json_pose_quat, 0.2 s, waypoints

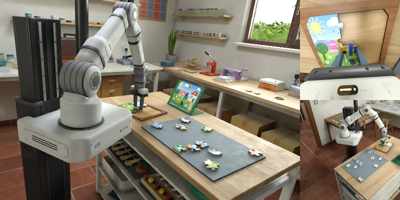R -20 556 34, 0 0 -100, 96 -29 0, 43. Base. Camera 617 -569 507, -42 85 -31, 88 47 8
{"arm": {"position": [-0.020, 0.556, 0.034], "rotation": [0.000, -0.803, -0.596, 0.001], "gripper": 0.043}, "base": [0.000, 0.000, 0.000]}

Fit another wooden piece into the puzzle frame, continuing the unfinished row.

{"arm": {"position": [-0.020, 0.556, 0.031], "gripper": 0.033}}
